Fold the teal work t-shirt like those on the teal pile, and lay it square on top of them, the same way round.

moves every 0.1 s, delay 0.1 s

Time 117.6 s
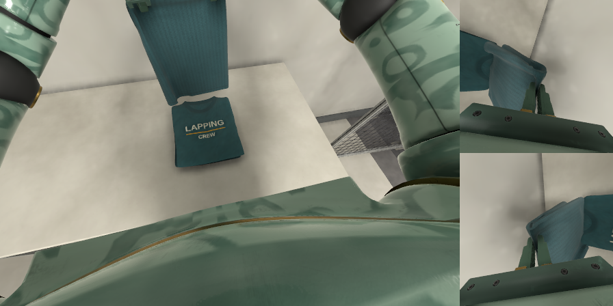C564 R489550396479575562524566429007e558531323 L445551381479576561476435572006e420539292

R496500507504506501500 L493499516505506501500
R496500505504505501500 L494499514504505501500
R497499504504504501500 L495499511504504501500
R498499503503503501500 L497499508503503500500
R498499502502503501500 L498499505502502500500
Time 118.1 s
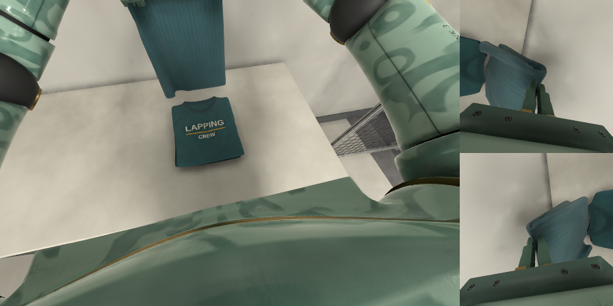C564 R487551399483571569517571431007e554531322 L442552388484572568483430570006e420540291

hold
R500499500
hold
L500499499501500501500
hold
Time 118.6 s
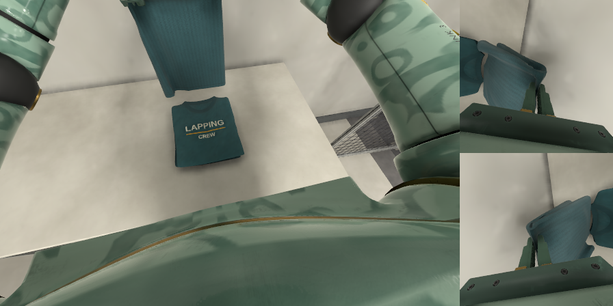C564 R487551399484571569516571431007e554531322 L441551389483571569484429569006e419540291

hold
hold
hold
R501498499 L500498499
hold
hold
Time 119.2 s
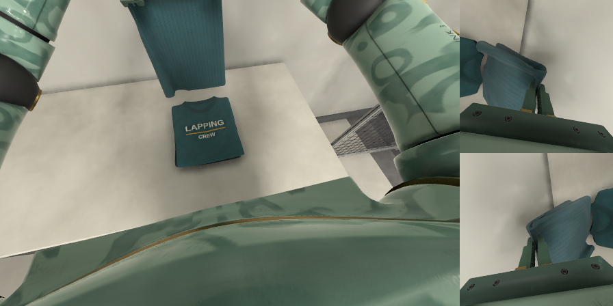C564 R487550399484571569516571431007e554531322 L441551389483571569484429569006e419540291

R501499499
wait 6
R499502500500500500500 L500502500500501500500
R498506502 L499506501
R499511504 L498511503
R499514505 L499514506
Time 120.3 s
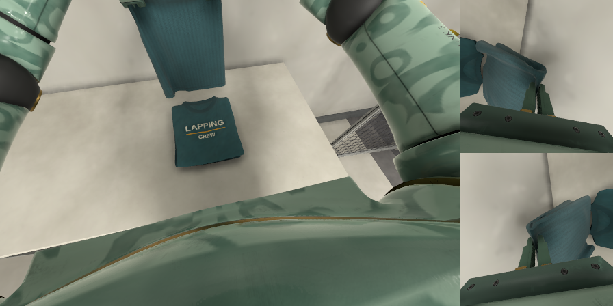C564 R487552400484571569516571431007e553533322 L441553389484571569484429569006e419541291

R499517507 L499517507
R499520508500500500500 L499520507
R499524505 L500524505
R500527501 L500526502
R503523493 L502523494
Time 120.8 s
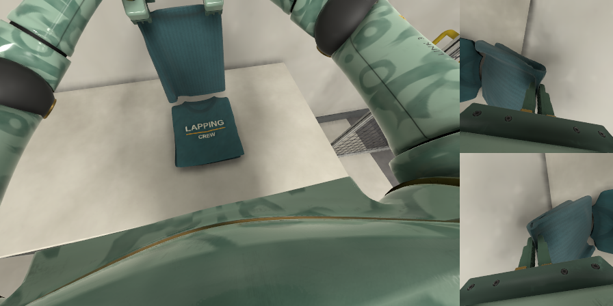C564 R486564404484571568517570431007e551539322 L441565393484571569484430569006e421547291

R504518484 L504518484
R506512477 L505512476
R507507472 L506507471
R507505469 L507505469
R507505469e520501500 L507505469
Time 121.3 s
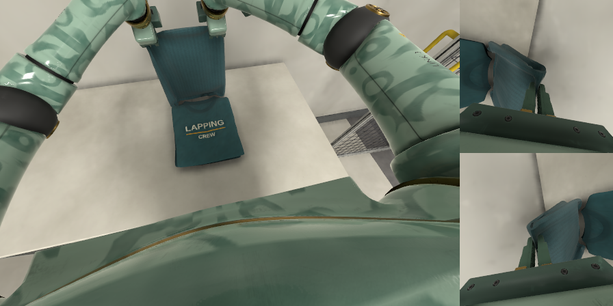C564 R489572393483571569517571431007e563544323 L443573382484571569484429569006e412556286

R507507470 L506507470500500500500
R507508471500500500500 L506509471e485509489
R507510471501500500500 L506511471
R507511471 L506511471501500501500
R506511471 L506511471
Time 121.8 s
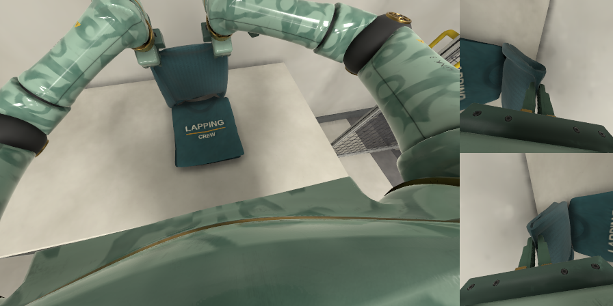C564 R492577377483570569517572432007e572547322 L447578367484570569484429568006e404562280

R506511472 L505512471
R506513473501501500500 L505513472
R506515473 L506514473501500500500
R506516474 L506516474
R505517475500500500500 L505517475
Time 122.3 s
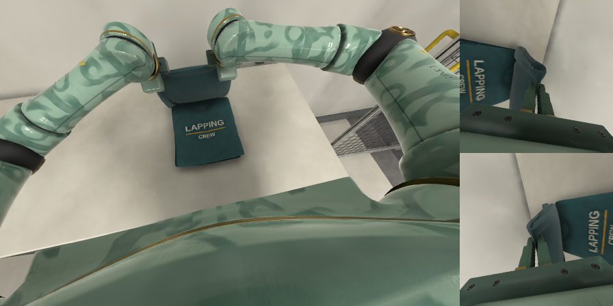C564 R496586361483569570516572433007e577551320 L450586350484569571484427567006e400569274

R505516478501500500500 L504516478500500501500
R505515480 L504515480
R504511483 L504512483
R503510486 L503509486501500500500
R502507490 L502507490
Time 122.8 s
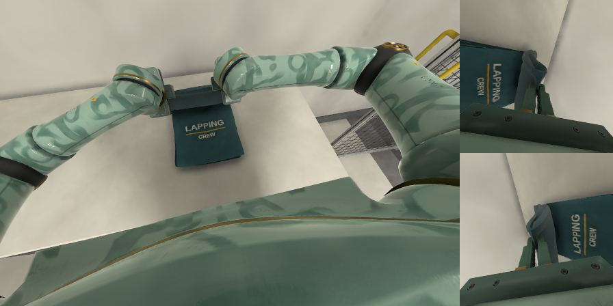C564 R498593352483569571516573433007e579556319 L452593341484569571484427567006e398574269

R502504493 L501505493
R501502496 L501503496
hold
L500499499
hold
